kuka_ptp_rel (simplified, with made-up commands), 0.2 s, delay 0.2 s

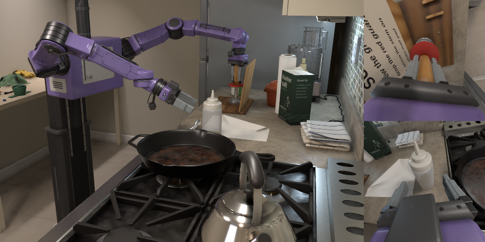R joints 121 27 47 103 20 34 -85, 655 -47 1059, 80 37 -47, 41 -91 -1, 92. L joints 128 45 23 52 -16 -97 95, 576 535 1062, 0 0 -100, -98 20 0, 30. Torso joints 780. Base. Camera 1352 -1196 1428, -52 80 -31, 84 54 0

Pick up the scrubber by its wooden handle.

R: PTP_REL {A1 -0.12, A2 -0.29, A3 -0.01, A4 -0.36, A5 0.23, A6 -0.14, A7 -0.04}
L: PTP_REL {A1 -1.73, A2 0.88, A3 2.74, A4 -0.54, A5 -1.99, A6 -0.19, A7 -14.56}
L: GRIP(1.3)
